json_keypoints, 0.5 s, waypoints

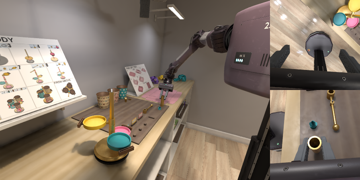R 207 -589 78, 38 55 -74, 82 -57 0, 26. L 499 117 521, 0 0 -100, 0 -100 0, 110. Base. Camera 557 398 443, -12 -95 -29, -99 12 4
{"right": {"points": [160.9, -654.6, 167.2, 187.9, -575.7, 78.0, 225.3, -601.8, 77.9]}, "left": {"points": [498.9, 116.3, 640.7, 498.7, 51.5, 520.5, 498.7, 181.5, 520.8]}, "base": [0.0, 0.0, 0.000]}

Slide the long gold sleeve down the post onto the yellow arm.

{"right": {"points": [161.9, -654.4, 179.5, 199.4, -582.9, 90.2, 215.8, -594.3, 90.2]}, "left": {"points": [498.8, 116.2, 640.9, 498.5, 51.4, 520.7, 498.5, 181.4, 521.0]}, "base": [0.0, -0.2, 0.000]}
